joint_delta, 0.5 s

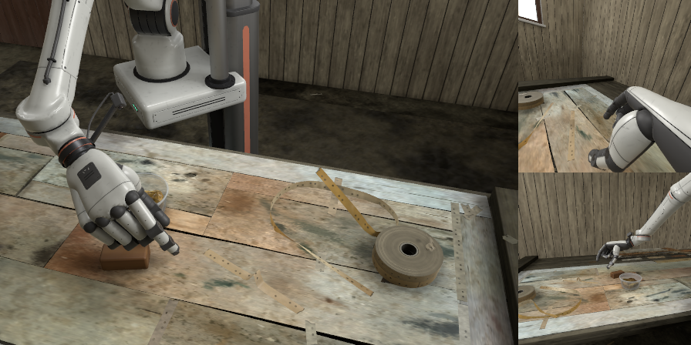R joints -52 37 91 -82 -55 113, 308 679 114, -47 32 -82, 17 95 27, 51, tips 22 17 177, 22 116 178, 9 62 105, -14 57 94, -31 55 85. Torso joints 416. Camera 450 1253 733, -39 -66 -64, -86 50 1

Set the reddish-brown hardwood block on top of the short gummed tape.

R581512490389491712499t500500500i500500500m500500500r500500500l500500499
